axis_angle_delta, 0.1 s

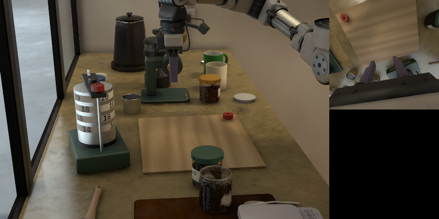R 670 -47 205, 0 0 -100, -8 100 0, 49. Base. Camera 593 1332 620, 7 -93 -35, -100 -7 -2

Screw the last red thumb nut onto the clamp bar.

position: -2.7 -2.7 -2.4; rotation: -0.01 0.05 1.00 9.5
base: 0.0 0.0 0.0
